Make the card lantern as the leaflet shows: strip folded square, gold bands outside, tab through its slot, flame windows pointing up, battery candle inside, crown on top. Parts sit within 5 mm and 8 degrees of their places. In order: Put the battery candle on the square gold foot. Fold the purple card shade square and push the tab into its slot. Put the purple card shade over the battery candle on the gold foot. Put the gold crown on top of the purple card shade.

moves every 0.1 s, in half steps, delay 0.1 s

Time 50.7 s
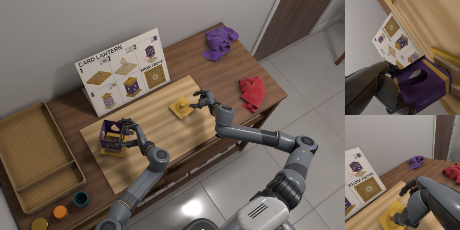C563 R549819431429567522539513591029t516515623i526577625m506544575r487540567e656792361 L463810381402513512487498401083t517502624i528402625m506403625r486457556e467780275

L501528498
L500522500
L500516500e502500504
L500510500
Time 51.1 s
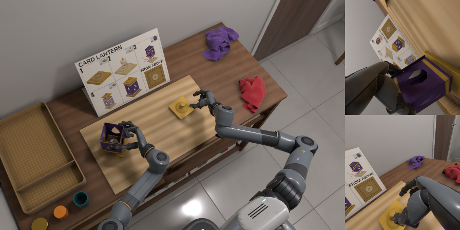C563 R549819431429567522539513591029t516515623i526577625m506544575r487540567e656792361 L463816381402513512487498401083t517502624i528402625m506403625r486457556e468782276

L500504500
L500502500
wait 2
Lt500495501i500503501m500502500
Lt501500500i500500501m500500501
Lt500501500i500499500m500499500
Lt500501500i500499500m500498500
Lt500501500i500499500m500497499
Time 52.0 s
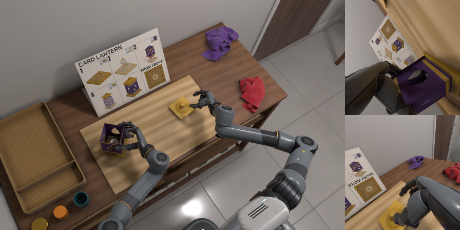C563 R549819431429567521539513591029t516515623i526577625m506544575r487540567e656792361 L463816381402513513487498401088t516505623i529399625m506403625r486457556e468782276

Lt500502500m500496499
Lt501508499i500495499m500492500r500502504
Lt501509498i501495498m500493500r500503506
Lt501505499r500502507
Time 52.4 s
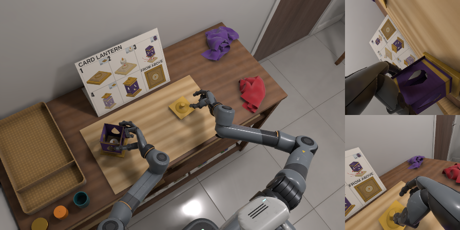C563 R549819431429567521539513591029t516515623i526577625m506544575r487540567e656792361 L463816381402513513487498401096t517513622i529394623m506395625r487459560e468782276

Li500499500r500501506
Lr500500504
Lr500500503
R500500500500502500500 L505500499
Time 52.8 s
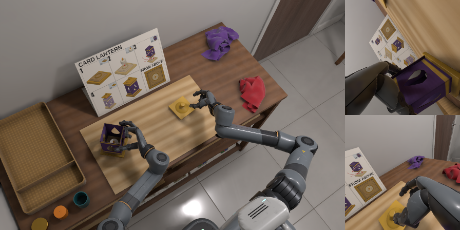C563 R549819431429567521539513591029t516515623i526577625m506544575r487540567e656792361 L463816381402513513487498401096t517514622i529393623m506393625r487460566e468782276

R498502499500506500500 L515500497t500499500
R493506496500510500500 L533500494
R490510494500516500500 L550498489
R487516495500524500500 L560494479
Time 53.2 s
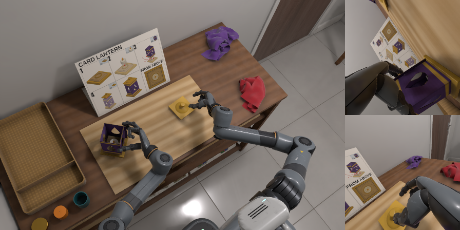C563 R548820430431567527546513588029t516515623i526577625m506544575r487540567e653795362 L470816380402513513487498401096t517513622i529393623m506393625r487460567e469783277

R483520493500528500500 L561488466
R480520491500528500500 L556484447e497502494
R483518490500526500500 L546480425e486496480
R486514492502520501500 L535478414
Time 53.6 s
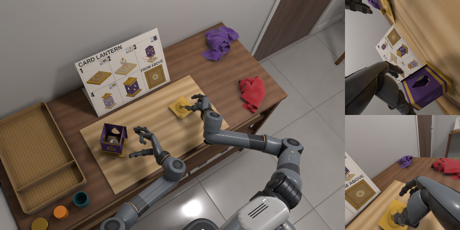C563 R545824429437567540563513577029t516515623i526577625m506544575r487540567e643803363 L482813369402513513486498401096t517513622i529393623m506393625r487460567e468784275

R491510495500514500500 L529484413
R495506497500508500500e486502504 L523490428
L515498449
L509500473
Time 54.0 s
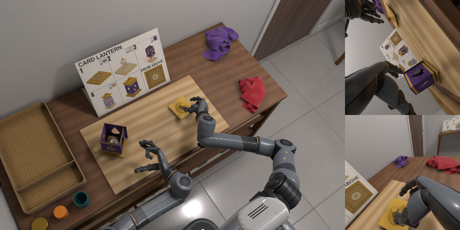C563 R544826429440566545568513572029t516515623i526577625m506544575r487540567e640805363 L487811354402513513486498401096t517513622i529393623m506393625r487460567e465785268

L504500489
hold
hold
R496506502t501504500i500497500
R494514506t501503500i500498500
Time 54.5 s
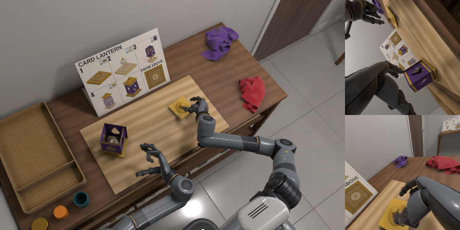C563 R544826429440566545568513572029t516515623i526577625m506544575r487540567e639805363 L488811353402513513487498401096t517513622i529393623m506393625r487460567e465785268

R488526509t501507500i500494499m500500498r500500498
R481534512498498499500t500503500i500497500m500500499r500500499
R481534512t500503500i500495500
R484530512t499500500i500499500m500500501r500500501
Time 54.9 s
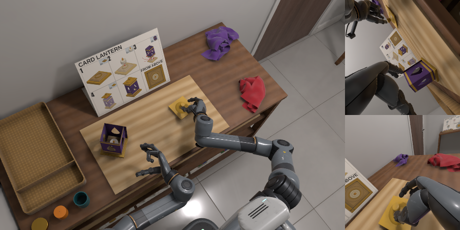C563 R541832431440567544568513573021t517521623i526572625m506544574r487540566e636807363 L488811353402513513487498401096t517513622i529393623m506393625r487460567e465785268

R491520508t500505500i500494500
R494510506t500511500i499490500
R497504501t500511500i499489500
Rt500501500i500498500
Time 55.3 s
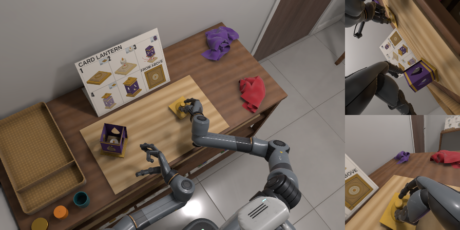C563 R539836433440567544567513573010t517528624i525564625m506544575r487540567e634808363 L488811353402513513487498401096t517513622i529393623m506393625r487460567e465785268

Rt501504499i500494498m500500498r500500498
Rt501509497i499490496m500500497r500500497
R500500500t501511497m500500497
Rt501511497i499490497m500500497r500500497
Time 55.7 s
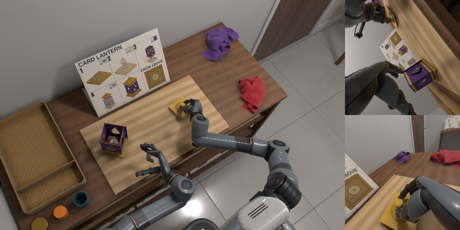C563 R538836433440567544567513573007t517530623i525562624m506544573r487540565e634808363 L488811353402513513487498401096t517513622i529393623m506393625r487460567e465785268

Ri499489497m500500497r500500497
Rt502511497m500500497r500500497
R500498500m500500497r500500497
R498488499i499488496m500500497r500500497
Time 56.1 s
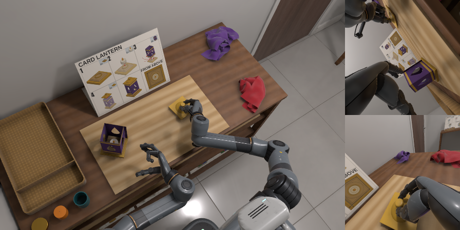C563 R538836433440567544568513573006t516530623i525562625m506544569r487540561e634808363 L488811353402513513487498401096t517513622i529393623m506393625r487460567e465785268

R493476496500498500500m500500497e498490511
R482460487500494500500m500500497r500501498e494486515
R466448478500490500500
R447444467501486498500
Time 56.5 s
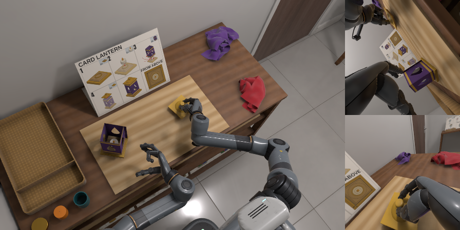C563 R536830431439567542565513575006t516530623i525561625m506544565r487541558e632806366 L488811353402513513487498401096t517513622i529393623m506393625r487460567e465786268

R432444458500482500500t503511497m500501499r500501499
R425446454498482499500e454492520
R421446453500480500500e450488520
R421448453500478500500e447488516
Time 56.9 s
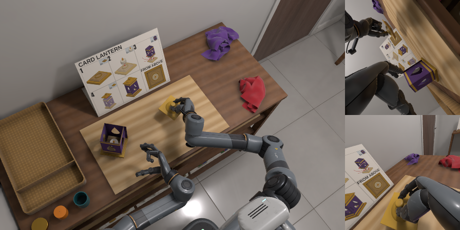C563 R521818422434568534556513582007t516530623i525561625m506545564r487542557e622805369 L488811353402513513487498401096t517513622i529393623m506393625r487460567e465786268

R422450451500478500500e444488514
R424452452500480500500e442488513
R422450451500480500500e438486511
R421450453500478500500e437482510
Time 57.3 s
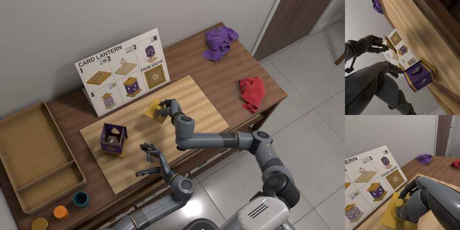C563 R504808411430568523542513590007t516530623i525561625m506545564r487542557e610802372 L488811353402513513487498401096t517513622i529393623m506393625r487460567e465786268

R419450452499478502500e438478508
R419458452499478502500
R420462450500478500500
R417472448500478500500
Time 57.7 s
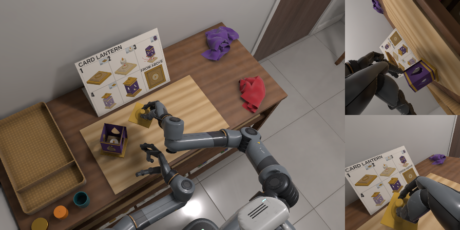C563 R486798400427568511527513595007t516530623i525561625m506545564r487542557e595798372 L488811353402513513487498401096t517513622i529393623m506393625r487460567e465786268

R416482450500478500500e439478493
R416492450500478500500e443478490
R419498452500478500500e445482487
R433506459499482502500e457490487
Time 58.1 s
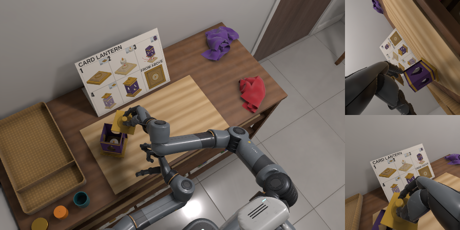C563 R468795388427568499511513598007t516530623i525561625m506545564r487542557e582793370 L488811353402513513487498401096t517513622i529393623m506393625r487460567e465786268

R451510469499486502500
R473512482
R489510491500496500500
R497508498t504511497r500501499
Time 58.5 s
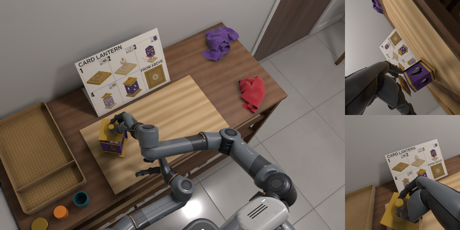C563 R459797382427568493503513599007t516530623i525561625m506545564r487542557e578793368 L488811353402513513487498401096t517513622i529393623m506393625r487460567e465786268

hold
R502500501
hold
hold
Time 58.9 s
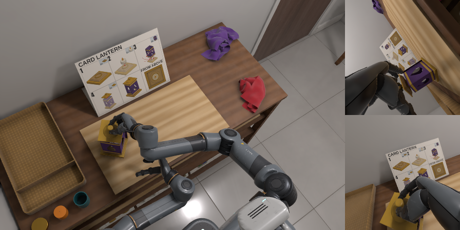C563 R459798382427568492502514599007t517530623i525562625m506545564r486543556e578793368 L488811353402513513487498401096t517513622i529393623m506393625r487460567e465786268

hold
R501502498500504500500
R499504497500506500500
R498506496500506500500
R499508497500508500500
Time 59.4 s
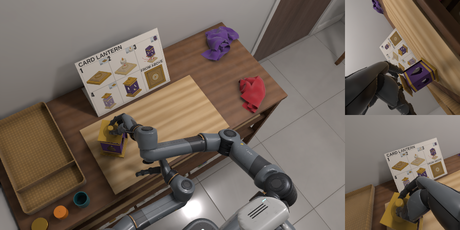C563 R459798382427568495506514599007t517530623i525562625m506545564r486543556e577793367 L488811353402513513487498401096t517513622i529393623m506393625r487460567e465786268

R501514498501508498500
R501518498
R499516497500502500500
R498514499
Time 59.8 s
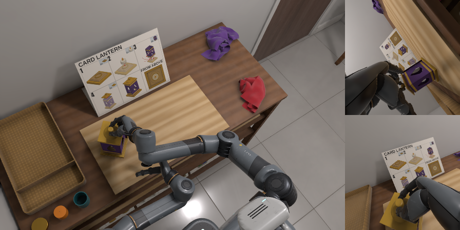C563 R458802382427569498510513599007t517530623i525562625m506545564r486543556e576795366 L488811353402513513487498401096t517513622i529393623m506393625r487460567e465786268

R500510500
hold
R502502501
R500502500
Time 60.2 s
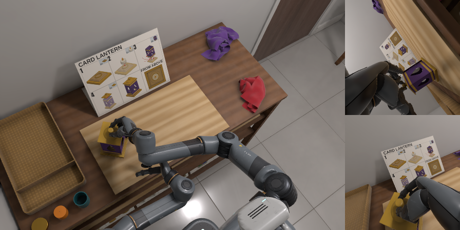C563 R459803382427569498510513599007t517530623i525562625m506545564r486543556e577795366 L488811353402513513487498401096t517513622i529393623m506393625r487460567e465786268

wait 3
Rt501506499i499494498
Rt500499500i500499500
Ri500501500
Rt500498500i500502500
Rt500498500i500502500
Rt500497500i500503500 L500500500
Rt501493500i501508500m500499504r500498504
Rm500500506r500497506
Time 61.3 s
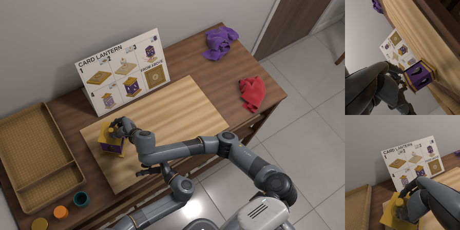C563 R458803382427569498510514599015t517525623i525567625m506545565r486542557e576795366 L488811353402513513487498401096t517513622i529393623m506393625r487460567e465786268

Rt500496500m500500506r500498507
Rm500500506r500499506
Rm500499505r500500504
Rr500500503
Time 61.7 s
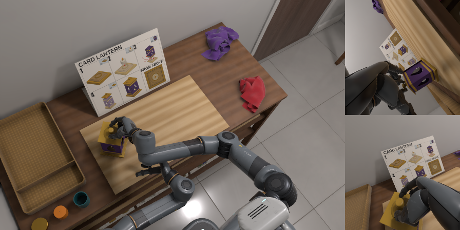C563 R458803382427569498510514599021t517521623i526572625m506544573r487540565e576795366 L488811353402513513487498401096t517513622i529393623m506393625r487460567e465786268

R503496499m500500502
R507490500m500500501
R518480501
R530470501
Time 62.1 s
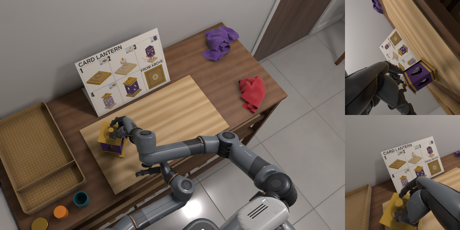C563 R460801382427569498510513599021t517521623i526572625m506544575r487540566e578795366 L488811353402513513487498401096t517513622i529393623m506393625r487460567e465786268

R544460500e529494519
R559452502e538494522
R564452500e541496521
R564458500
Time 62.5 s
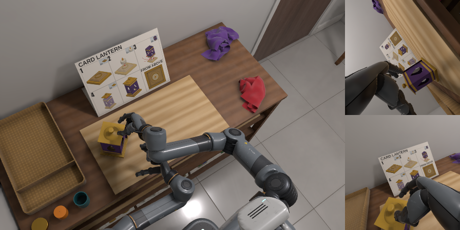C563 R472792382427568498510513599021t517521623i526572625m506544575r487540566e585795371 L488811353402513513487498401096t517513622i529393623m506393625r487460567e465786268

R553468500
R537478500
R519488499
R507496500
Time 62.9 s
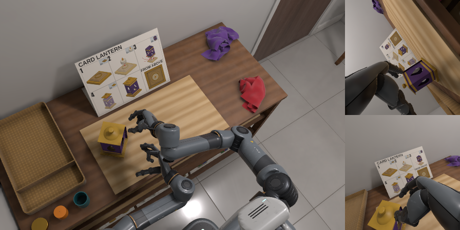C563 R480787382427568498510513599021t517521623i526572625m506544575r487540566e590795372 L488811353402513513487498401096t517513622i529393623m506393625r487460567e465786268

hold
hold
hold
hold
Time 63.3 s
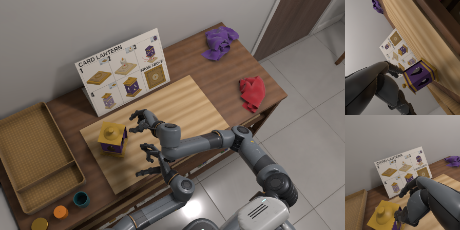C563 R480787382427569498510513599021t517521623i526572625m506544575r487540566e591795373 L488811353402513513487498401096t517513622i529393623m506393625r487460567e465786268

hold
hold
hold
hold
